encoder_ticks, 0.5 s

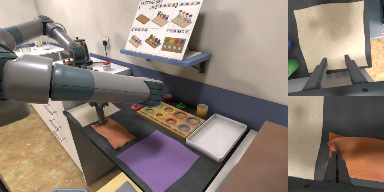R joints 70 19 -96 121 -113 91 103, 416 -16 794, 0 -3 -100, 1 -100 3, 3. L joints 104 43 -123 131 83 -66 -4, 451 210 878, -1 0 -100, -100 0 1, 50. Torso joints 703. Base. Camera 83 -745 1331, 59 67 -45, 73 -68 -4
2839,2260,959,3421,764,3084,3218,3,3228,2538,653,3534,2988,1298,2004,50,703,0,0,2048

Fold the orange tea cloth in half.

2838,2265,957,3424,762,3084,3216,5,3228,2538,653,3534,2989,1297,2004,50,702,0,0,2048
